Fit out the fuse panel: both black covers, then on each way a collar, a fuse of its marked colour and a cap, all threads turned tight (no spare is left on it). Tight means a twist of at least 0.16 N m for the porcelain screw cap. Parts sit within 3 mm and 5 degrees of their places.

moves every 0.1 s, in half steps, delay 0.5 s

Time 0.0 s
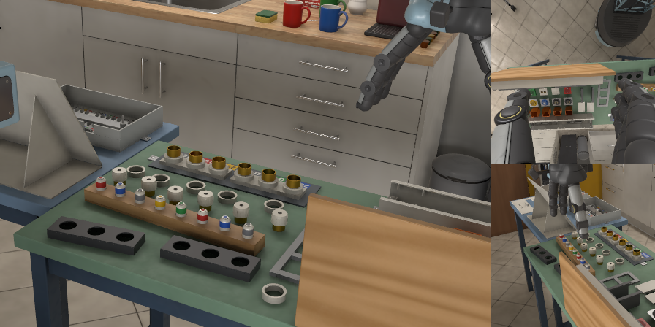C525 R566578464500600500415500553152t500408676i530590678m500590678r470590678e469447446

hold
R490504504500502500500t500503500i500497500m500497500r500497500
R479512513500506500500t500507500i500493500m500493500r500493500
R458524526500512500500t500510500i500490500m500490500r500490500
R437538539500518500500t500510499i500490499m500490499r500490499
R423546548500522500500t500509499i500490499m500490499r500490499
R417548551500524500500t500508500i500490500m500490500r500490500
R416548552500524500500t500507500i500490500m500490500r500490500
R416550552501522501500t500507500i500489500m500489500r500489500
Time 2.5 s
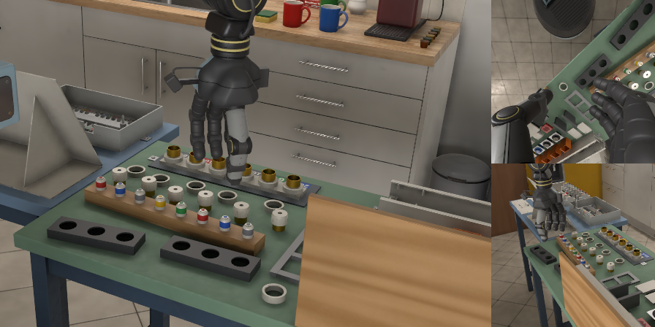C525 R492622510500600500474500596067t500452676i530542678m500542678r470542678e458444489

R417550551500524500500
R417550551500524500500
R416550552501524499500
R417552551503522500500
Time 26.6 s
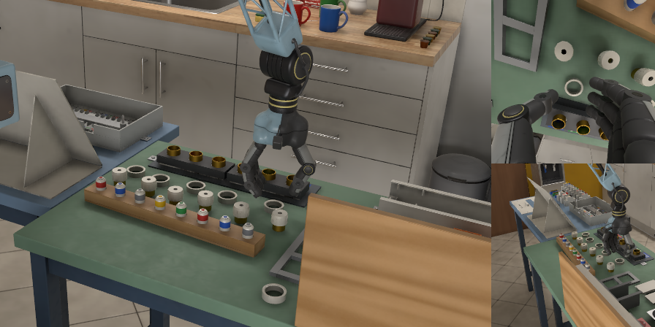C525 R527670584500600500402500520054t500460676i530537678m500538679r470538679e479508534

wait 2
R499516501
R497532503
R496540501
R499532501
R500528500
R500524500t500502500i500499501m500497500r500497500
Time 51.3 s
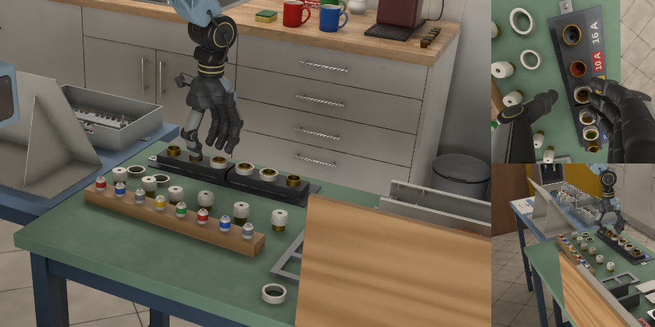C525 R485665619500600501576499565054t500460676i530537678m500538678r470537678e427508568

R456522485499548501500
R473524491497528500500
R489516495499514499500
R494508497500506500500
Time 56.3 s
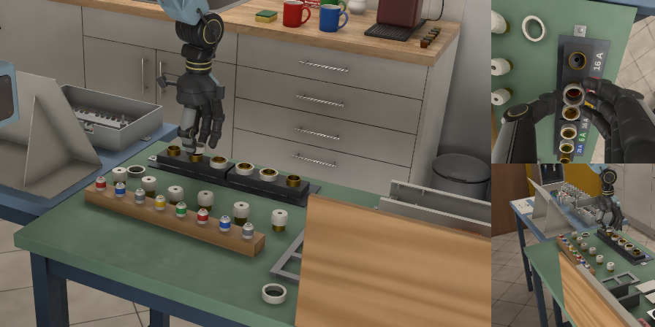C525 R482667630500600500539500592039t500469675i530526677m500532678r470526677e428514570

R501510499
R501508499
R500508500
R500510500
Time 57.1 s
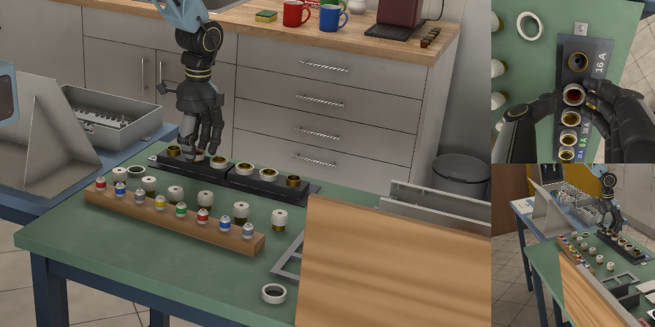C525 R481672630500600500539500592039t500469675i530526677m500532678r470526677e429518570

R501502499499500501500t500504499m500493499r500499500
Rt500501500m500498500r500499500
Rt500499500m500501500r500501500
Ri500501500
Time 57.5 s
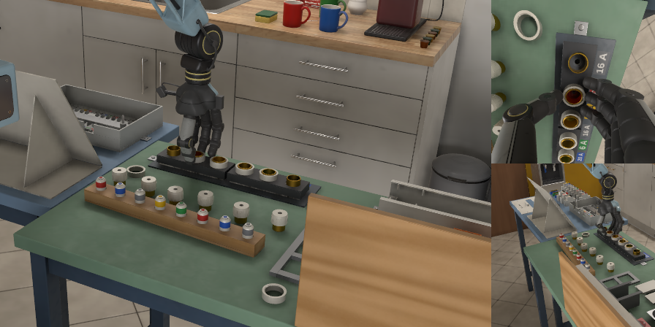C525 R481673630500600500539500592039t500469675i530526677m500532678r470526677e429519570

Rt500499500i500502500m500501500r500502500
Rt500499500m500501500r500502500
Rt500497500i500504500m500503500r500505500
Rt500493500i500508501m500507500r500511501
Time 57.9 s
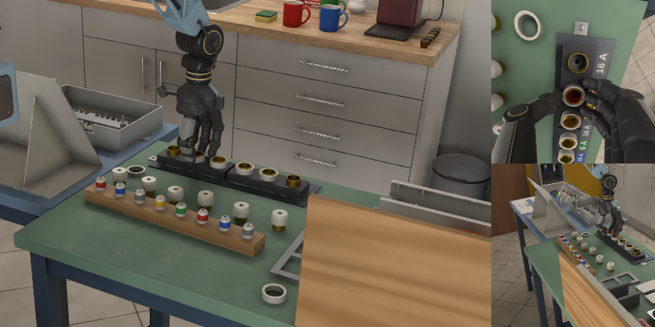C525 R481673630499600500539500592040t500469676i530526677m500532678r470526677e430519570

Ri500509501m500505500r500513501
Rt500495500m500502500r500512501
Ri500506501m500499500r500504501
Ri500505501r500499500
Ri500502500
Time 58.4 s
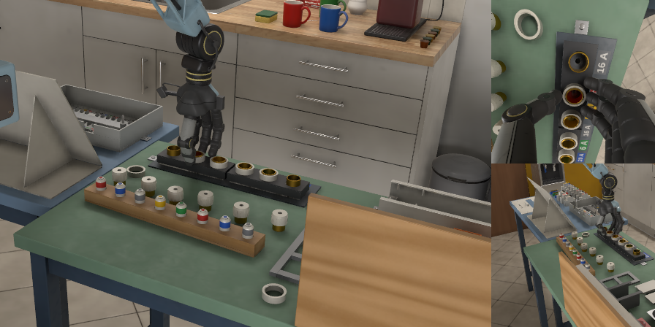C525 R482673629499600500539500592047t500465676i530530677m500536678r470530677e430519570

Rr500498500
Ri500499500
hold
hold
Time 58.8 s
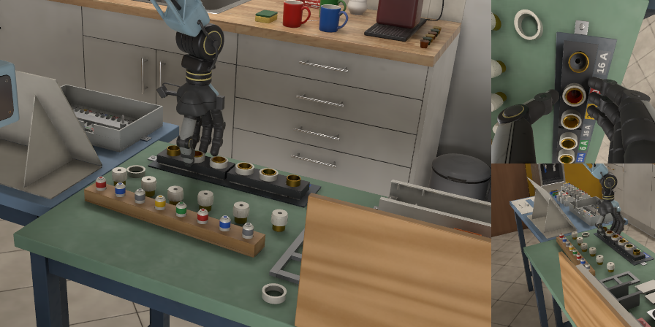C525 R482673629499600500539500592054t500461676i530537678m500538678r470540678e430519570

R500480500
R493462499500494500500
R463456492500472500500
R426466481500446500500
R402480477501426499500e466436492
R392494473500418500500
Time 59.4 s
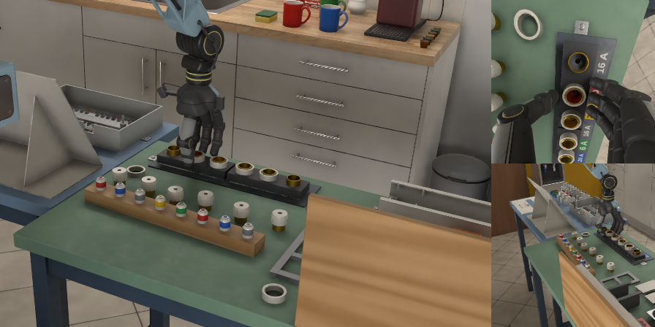C525 R482673629499600500539501592054t500461676i530538678m500538678r470538678e430518570

R394504472499418499500
R403510476499426499500
R429518484500446500500
R457524489499468501500
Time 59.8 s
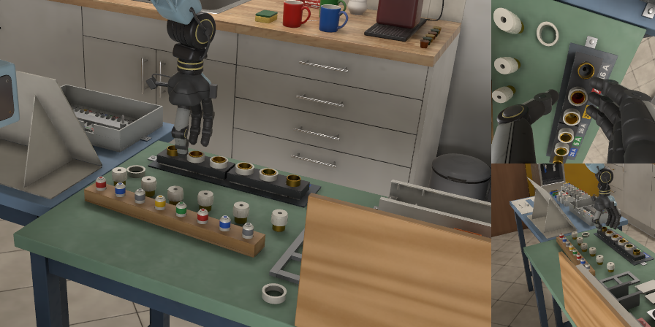C525 R469665627500600501506499600054t500461676i530537678m500538678r470538678e425505568

R482520496499484501500
R493512499
R499506499500498500500
hold
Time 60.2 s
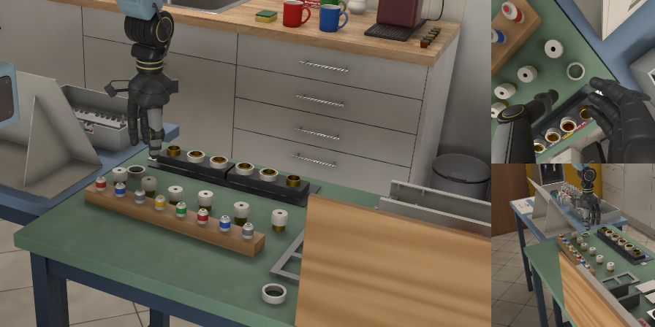C525 R449667622500600501455500589054t500461676i530537678m500538678r470538678e420499567

hold
hold
hold
R500516500
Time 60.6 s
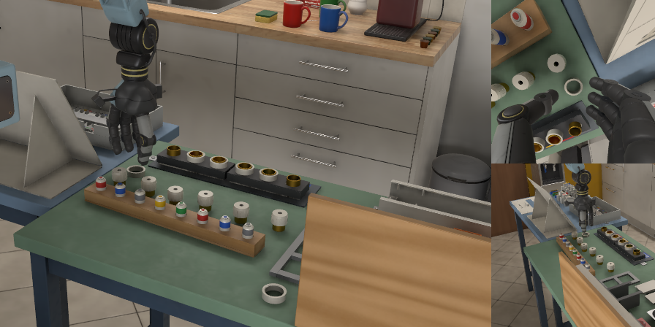C525 R446670621500600500448500586054t500461676i530537678m500538678r470538678e420501568

R501532501
R501538501
R501532501
R499528499
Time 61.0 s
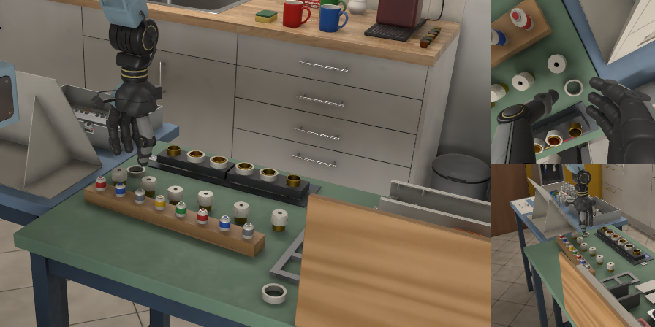C525 R446670621500600500448500585054t500461676i530537678m500538678r470538678e420501568

R500524500t500501500i500498500m500498500r500498500
R500516500t500505500i500495500m500494500r500495500
Rt500508500i500491500m500491500r500492500
Rt500510500i500490500m500489500r500490500
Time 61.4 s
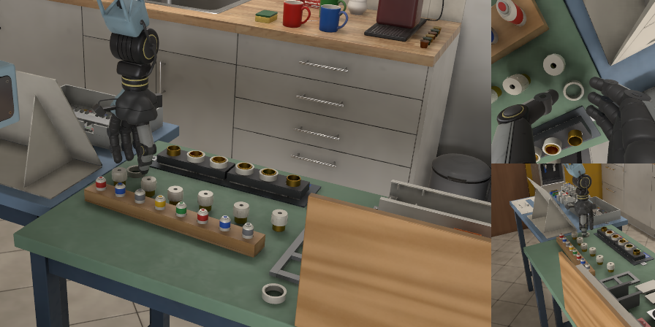C525 R446677621500600500448500586054t500461676i530537678m500538678r470538678e421507570

Rt500502500i500499500m500498500r500499500
Rt500505499i500499499m500498499r500498499
Rt500507498i500499499m500496499r500499499
R500498500m500496499
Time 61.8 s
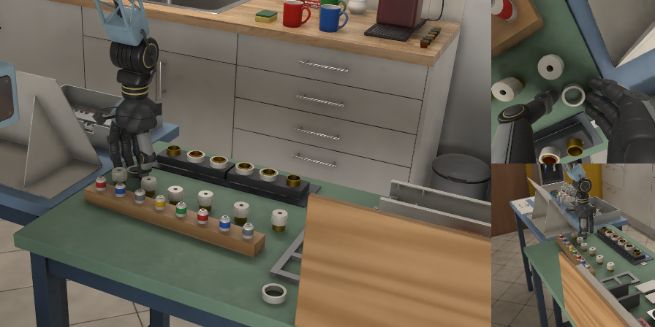C525 R446680621500600500448500586043t500466676i530531678m500532678r470532678e422510570

R500484500500502500500i500497500m500494499r500497500
R501466501500504500500t500506499
R511442508500514500500i500498500m500492498
R527428518500528500500i500498500r500498500
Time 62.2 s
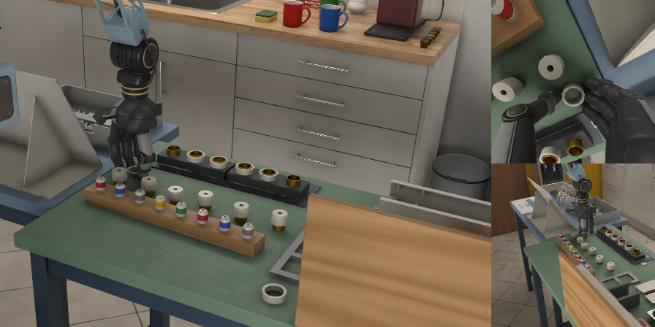C525 R446680621500600500448500586040t500468676i530529677m500531678r470529677e422510570

R553440535500550500500t500506499m500491498
R570464548499570501500e489516509
R573486551499576501500
R564496549500570500500
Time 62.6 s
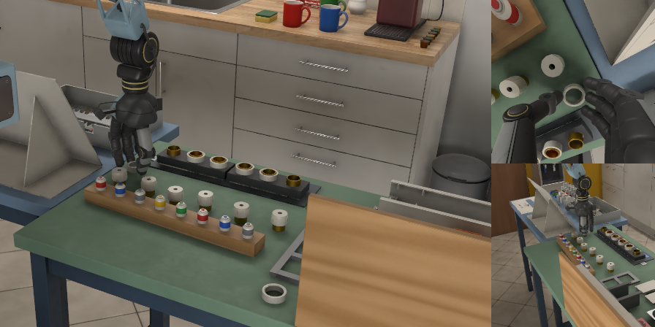C525 R448672623500600500454500589039t500470675i530526677m500532678r470526677e421505569

R549504533500552500500
R533506521501532499500
R519508510501516499500
R506506503
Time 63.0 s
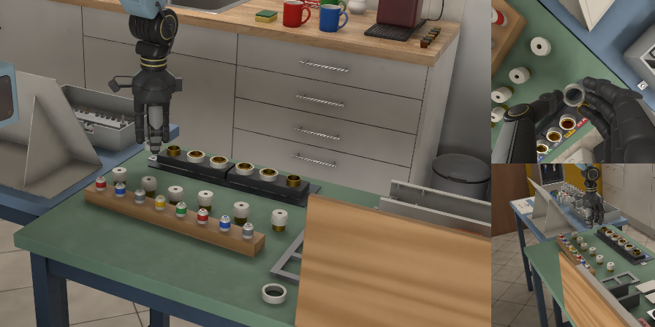C525 R462665632500600499501501600039t500470676i530525677m500532678r470525677e420506570

R503504500501502499500
R501500501
hold
hold
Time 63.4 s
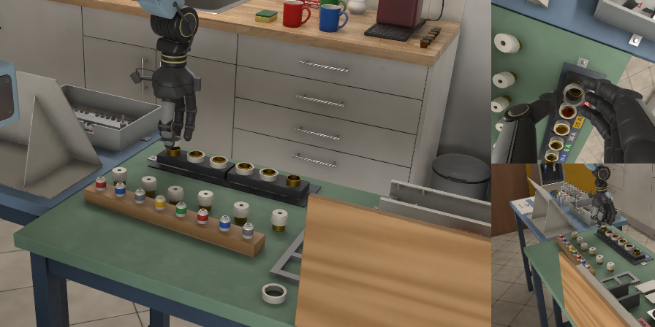C525 R468666636500600500523501597038t500470676i530525677m500532678r470525677e420513572

hold
hold
R500504500
R499508501501500501500
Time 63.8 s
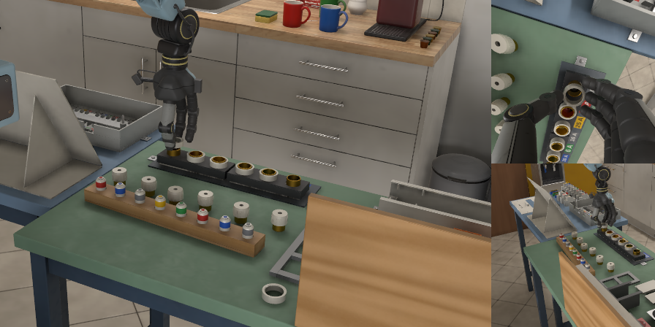C525 R468667636500600500524500597038t500470676i530525677m500532678r470525677e420513572

R499512501
R500510500
R499510499
R499510499
R500512500
